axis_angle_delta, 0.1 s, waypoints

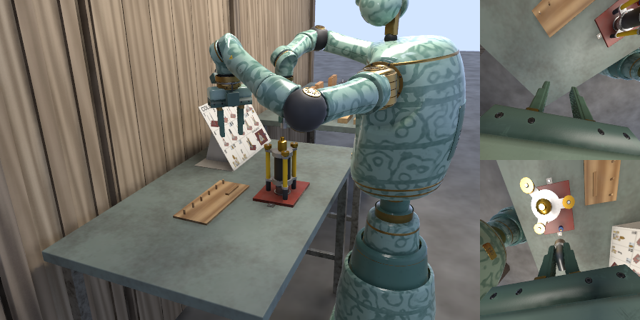R 395 26 263, 0 0 -100, 100 6 -1, 15. L 402 421 332, -1 0 -100, -76 -65 0, 39. Base. Camera -97 1368 654, 42 -83 -36, -90 -44 -4

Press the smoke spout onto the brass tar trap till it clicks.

right position: -1.4 4.1 1.3; rotation: -0.04 -0.07 1.00 1.5; gripper: 0.0
left position: 0.0 -0.1 0.0; rotation: -0.48 -0.29 -0.83 0.4
base: 0.0 0.0 0.0
